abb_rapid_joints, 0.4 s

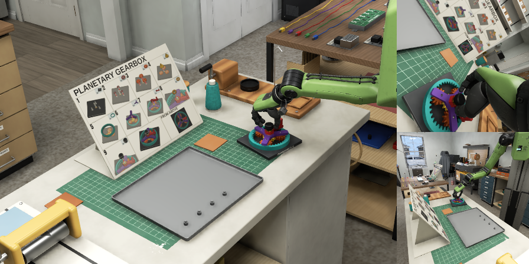R joints 0 27 90 -58 15, 474 -410 71, -7 -31 -95, 97 -23 0, 34, tips 14 22 125, 24 71 125, 6 72 125, -10 40 66. Torso joints 907. Base. Camera 73 1216 1060, 31 -80 -52, -94 -33 -6
MoveAbsJ [0.0,27.2,89.8,-57.8,14.8], vmax, fine, tool0;
g_MoveTo 34.3;
Set_thumb [14.1,22.4,124.7];
Set_index [23.7,71.4,125.4];
Set_middle [6.1,72.0,125.1];
Set_ring [-10.0,40.1,66.3];
Set_torso [907.4];
Set_base [0.0,0.0,0.0];

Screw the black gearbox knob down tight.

MoveAbsJ [-1.1,27.0,90.3,-55.4,8.9], vmax, fine, tool0;
g_MoveTo 34.8;
Set_thumb [15.2,22.1,124.7];
Set_index [23.7,71.6,125.4];
Set_middle [6.1,71.8,125.8];
Set_ring [-10.0,40.1,66.7];
